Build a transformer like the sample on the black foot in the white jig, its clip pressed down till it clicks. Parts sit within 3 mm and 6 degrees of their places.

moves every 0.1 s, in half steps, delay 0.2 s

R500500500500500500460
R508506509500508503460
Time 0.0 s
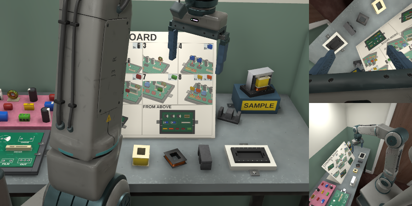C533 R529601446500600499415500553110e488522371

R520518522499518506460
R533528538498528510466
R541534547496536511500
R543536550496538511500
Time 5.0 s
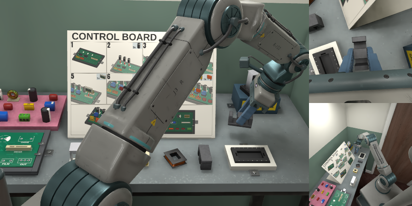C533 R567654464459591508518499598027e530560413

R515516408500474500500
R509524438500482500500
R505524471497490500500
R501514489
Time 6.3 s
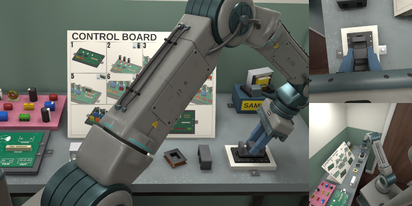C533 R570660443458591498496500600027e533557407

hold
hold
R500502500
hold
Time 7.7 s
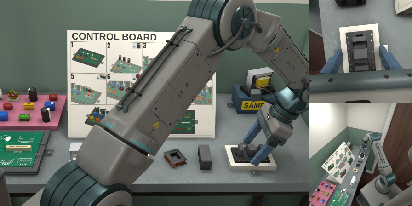C533 R570663442458591499497500600076e534558407

R456444497503488487500
R425454496505482481500
R405472494505478478500
R397488493505476478500
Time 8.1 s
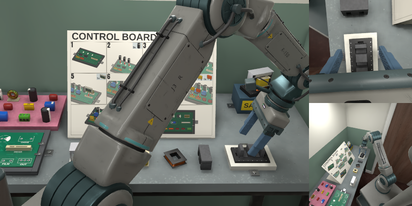C533 R565654442463593498492499600076e529551405

R394496493505476478500
R394500493507478477500
R394504493507478477500
R398514495505478478500
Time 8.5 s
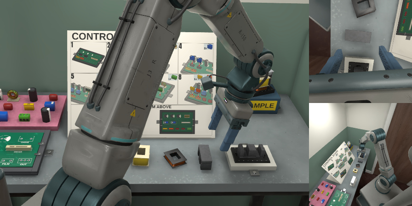C533 R545651441478598497475497597076e511538399

R404526496505478478500
R422538496505480481500
R452542498503484485500
R480534498501490492500
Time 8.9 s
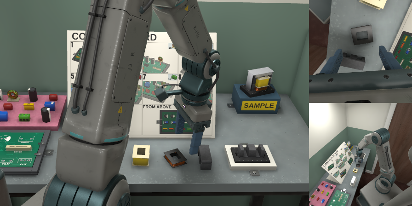C533 R525655440494600499461499592076e497531393

R496518501
R499504498502500499500
R500500500
hold
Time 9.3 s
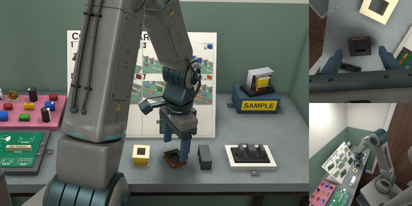C533 R521661440500600500455500589076e493531395

hold
hold
R502510499
R504520499
R504528499
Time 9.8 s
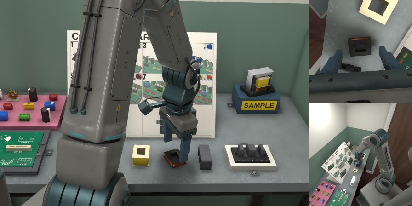C533 R521661440500600500455500590076e493531395

R503528500
R500526500
R500524500
R500514500
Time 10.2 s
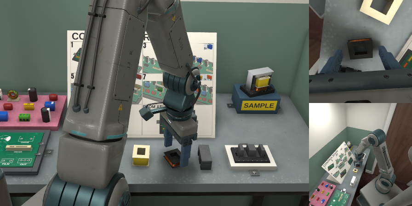C533 R521665439500600500455500589076e495533399

hold
hold
R500500500500498500460
R500500500500500500460
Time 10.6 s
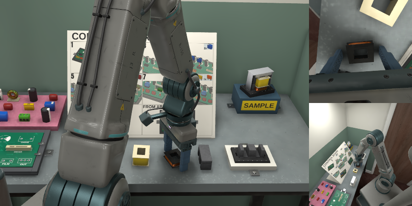C533 R521669439500600500456500590076e496535401

R500500500500500500460
R500500500500500500490
R500496500500500500490
R500478500500502500490
R504456499500506500500
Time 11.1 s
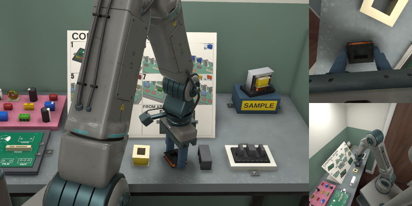C533 R521669439500600500455500589052e496535401

R521432501500512500500
R544420503500518500500
R571428505500522500500
R589448505500522500500
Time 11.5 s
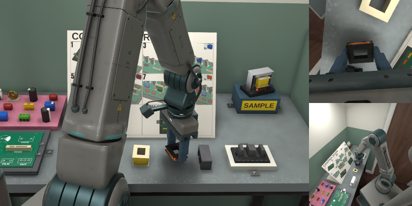C533 R522661439500600500459500591052e494532396

R603472507498522501500
R609488507500522500500
R610498506500522500500
R610502506500522500500
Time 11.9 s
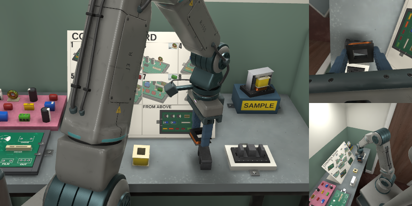C533 R539650441500600500473500596052e497530393

R610506506499522498500
R600512506500520497500
R573520505502516499500
R542524502502510499500
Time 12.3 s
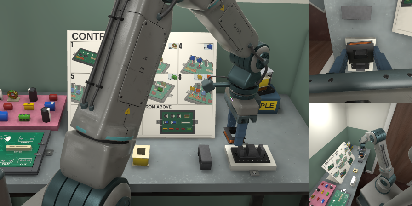C533 R561650442499600500488500599052e508537399

R517518502
R503508500
R500500500500500500500
hold
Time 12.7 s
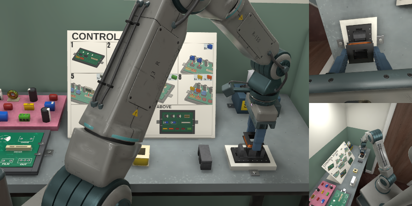C533 R571654442500600500496500600052e514542403

hold
R499506498
R499512498
R497520500
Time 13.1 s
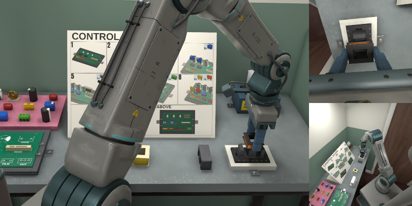C533 R571654443500600500496500600052e514542403

R497524500
R499528498
R500528500
R500534500
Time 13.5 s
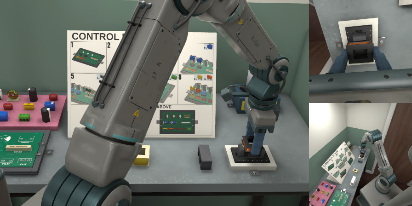C533 R571658442500600500496500600052e515543404

R500528500
R500510497
hold
R500500500
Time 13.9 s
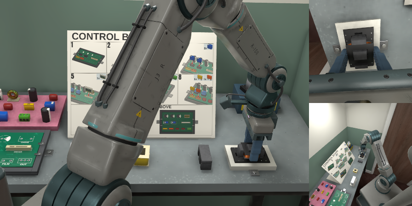C533 R571663443500600500496500600052e517545406

hold
hold
R500500500500500500525
hold
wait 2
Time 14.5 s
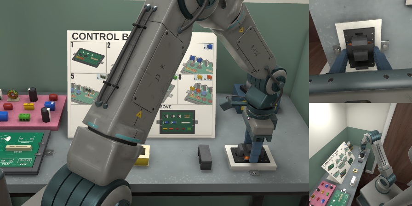C533 R571664442500600500496500600063e517546406

R500486500
R500464500
R480446501
R443444497500502500500
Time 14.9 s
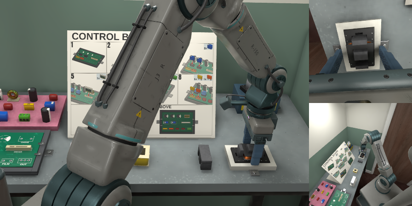C533 R571662442500600500496500600077e517545406

R407458496
R390476494500504500500
R383490495
R380496494500504500500
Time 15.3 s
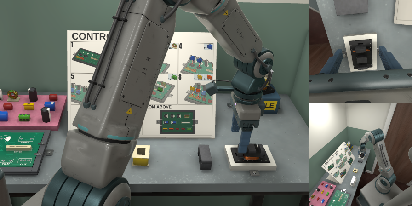C533 R561653442500600500497500600077e508538401

R380498494
R380500494498504501500
R381502496
R380502494500504503500
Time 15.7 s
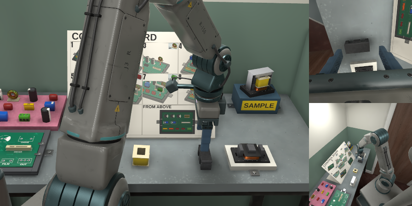C533 R535652441501600501499499600077e495531395

R381504493501504502500
R381508493
R399518497500502500500
R429526498
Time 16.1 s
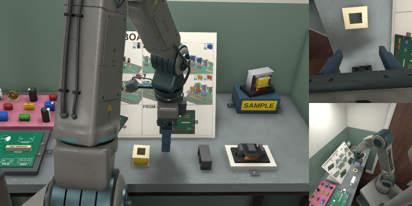C533 R511652439500600500502500600077e486527389

R462526497498502501500
hold
hold
hold
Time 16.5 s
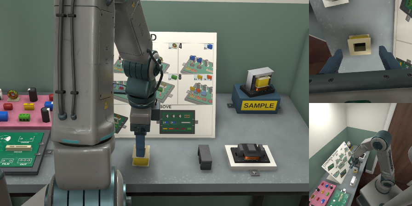C533 R499656439501600500503500600077e480527390

R500500500
R500502500
R502512499
R505524496
R503534497
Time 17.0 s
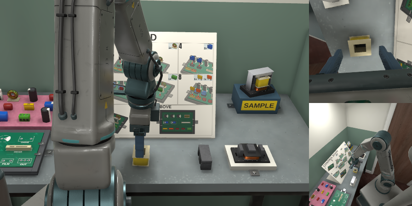C533 R498657439500600500503500600077e480528390

R502536499
R500532500
R502526499
R500516500
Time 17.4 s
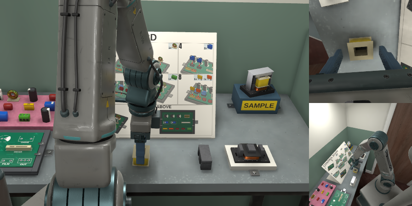C533 R499663438500600500503500600077e481530395

hold
hold
hold
R500500500500500500460
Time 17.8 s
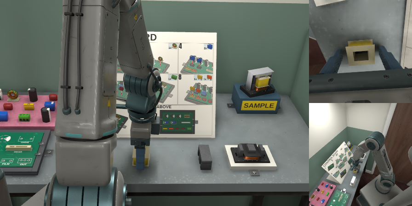C533 R499667438500600500503500600077e482532398

R500500500500500500460
R500500500500500500460
R502500499500500500460
R502496499500500500490
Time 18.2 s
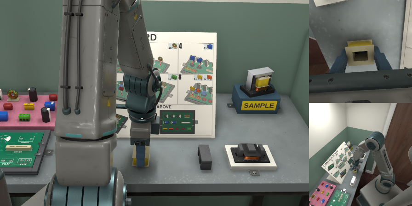C533 R499667438500600500503500600052e482532398

R503474500500500500490
R508448501501498502490
R532426502
R565422501500498500500
R595440506499498498500
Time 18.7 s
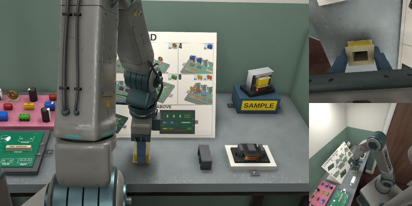C533 R499664439500600499503501600052e482530394

R613464506499496498500
R622486507
R623494506500498500500
R623498506500498500500
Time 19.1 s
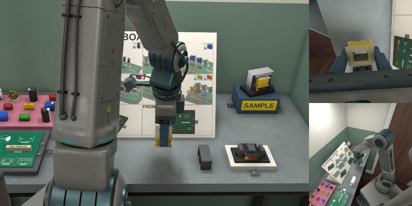C533 R516650439500600500501500600052e486527388

R622500507502496499500e547524539
R622500507502496499500
R620500506
R623504506500498500500
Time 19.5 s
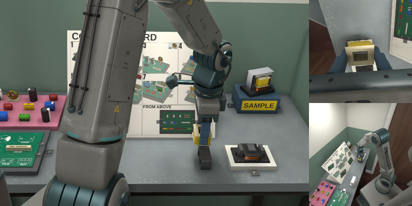C533 R540649441499600500499500600052e496531394

R616510507500496500500
R586520505
R552526501
R521520501
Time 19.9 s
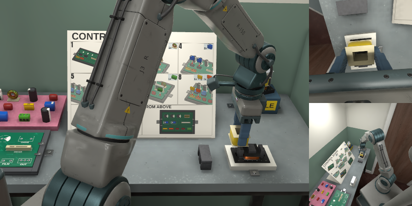C533 R561650442499600500497500600052e509538401

hold
R500500500
hold
hold
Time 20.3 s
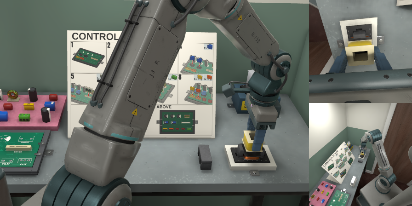C533 R571654442499600500496500600052e514542404

R498504501500500497500
R497508500499500496500
R497512500
R500512500
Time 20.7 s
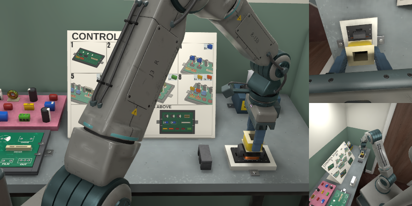C533 R571655442500600500496500600052e514542404

R500514500
R500512500
hold
R500502500
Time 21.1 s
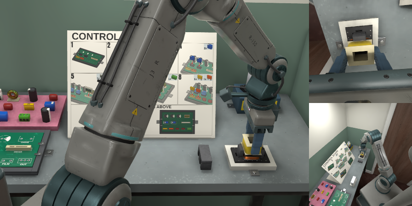C533 R571658442501600500496500600052e514543405

hold
hold
R500502500500500500514
hold
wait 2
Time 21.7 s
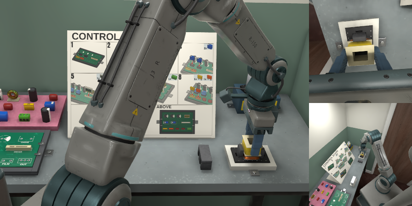C533 R571658442501600500496500600063e514543405

R500488500
R500468500
R497456500502492499500
R490460500500480500500
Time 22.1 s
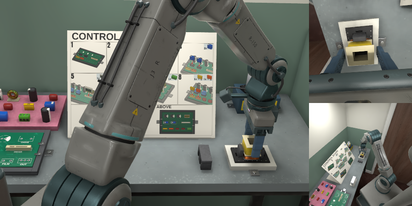C533 R571657442501600500496500600066e514543405

R483472498500468500500
R475482497500462500500
R469488494500460500500
R468492495498458501500
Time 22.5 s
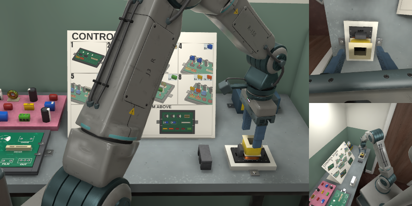C533 R568650442501600500481500598066e511539401

R469496497498458501500
R468498495498458501500
R466498496500458500500
R465498495500458500500
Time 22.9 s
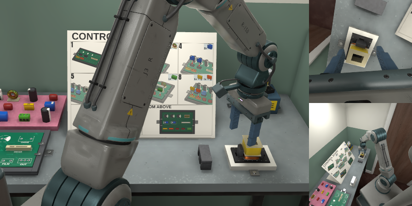C533 R562649441501600500454500589066e509536397

R466498496500460500500
R468500495500458500500
R468500495500458500500
R465502495498458501500
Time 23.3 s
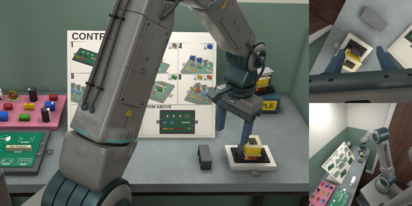C533 R556648440501600501433500574066e507533394

R466504496498460501500
R468506498500460500500
R469508494500458500500
R469510494500458500500
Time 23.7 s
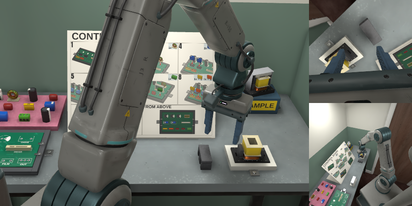C533 R549649440500600500413500549066e506531391

R472516497498458501500
R475520497498458501500
R479524496500458500500
R487528497500460500500
